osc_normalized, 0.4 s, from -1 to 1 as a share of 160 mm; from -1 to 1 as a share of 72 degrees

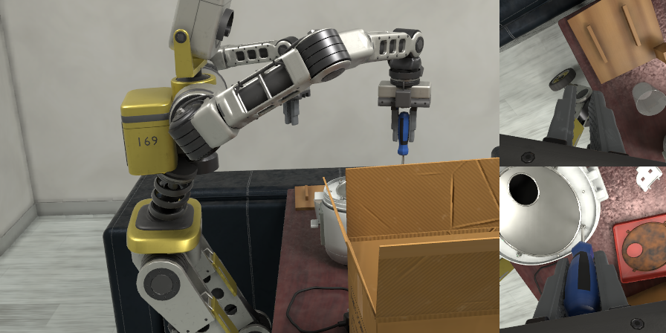R 501 -81 322, -2 1 -100, 95 -32 -2, 24. L 290 391 243, -1 0 -100, 69 -73 0, 15. Base. Camera 128 -1618 817, 1 94 -33, 100 -4 -7

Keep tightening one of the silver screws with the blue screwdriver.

[-0.003, 0.000, 0.050, 0.003, -0.002, 0.271, 1.00, 0.000, 0.000, 0.000, 0.000, 0.000, 0.000, 0.74, 0.000, 0.000, 0.000]
